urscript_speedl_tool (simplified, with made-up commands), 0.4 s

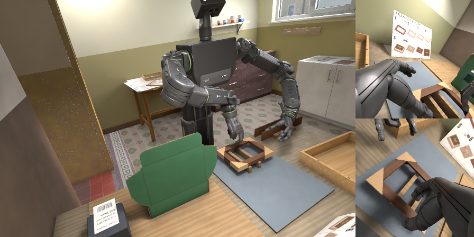R 209 505 778, -14 93 34, 47 37 -80, 46, tips 13 10 104, 20 68 105, 5 69 105, -8 34 56, -18 33 50. L 382 494 742, -88 43 -18, -20 1 98, 80, tips 13 7 104, 20 -86 105, 5 -85 105, -8 -34 55, -18 -33 50. Base. Camera 1442, -6 43 90, 99 13 0

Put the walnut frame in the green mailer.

right: speedl(in_tool([0.000, 0.005, 0.019, 0.02, 0.02, 0.05]), a=5)
right: rq_move(109)
right: set_thumb([0.000, 0.000, 0.000])
right: set_index([0.000, 0.000, 0.000])
right: set_middle([0.000, 0.000, 0.000])
right: set_ring([0.000, 0.000, 0.000])
right: set_little([0.000, 0.000, 0.000])
left: speedl(in_tool([-0.009, -0.020, -0.011, 0.52, 0.24, -0.41]), a=5)
left: rq_move(2)
left: set_thumb([0.000, 0.000, 0.000])
left: set_index([0.000, 0.000, 0.000])
left: set_middle([0.000, 0.000, 0.000])
left: set_ring([0.000, 0.000, 0.000])
left: set_little([0.000, 0.000, 0.000])
set_base([0.000, 0.000, 0.000])
